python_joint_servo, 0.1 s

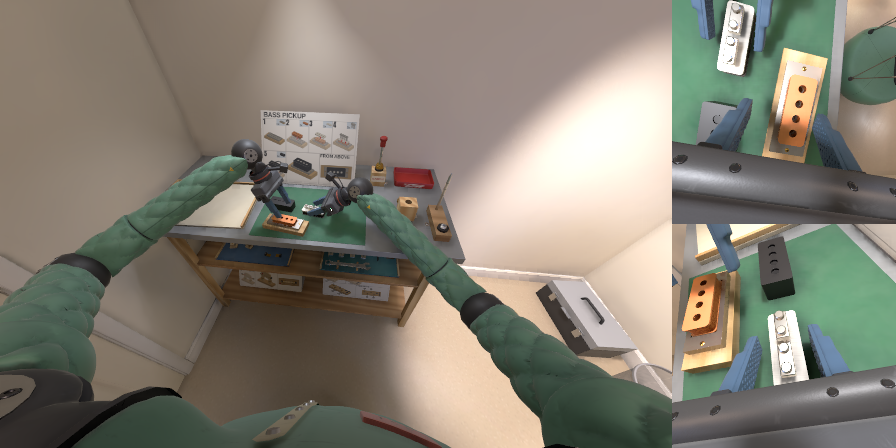R joints 40 16 -47 96 -112 62 -31, 780 167 31, 14 81 -57, 99 -17 0, 52. L joints 44 50 -42 108 -95 93 -54, 719 265 77, -7 -38 -92, -99 17 0, 68. Torso joints 725. Base. Camera 144 12 604, 70 8 -71, 11 -99 0
right.servo_j([0.695, 0.274, -0.826, 1.676, -1.963, 1.075, -0.542])
right.gripper.move(0.052)
left.servo_j([0.762, 0.876, -0.725, 1.889, -1.664, 1.630, -0.950])
left.gripper.move(0.068)
torso.move(0.725)
base.move(0.000, 0.000, 0.000)

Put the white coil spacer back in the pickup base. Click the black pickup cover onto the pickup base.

right.servo_j([0.694, 0.273, -0.823, 1.676, -1.957, 1.072, -0.544])
left.servo_j([0.733, 0.870, -0.655, 1.769, -1.530, 1.578, -1.072])
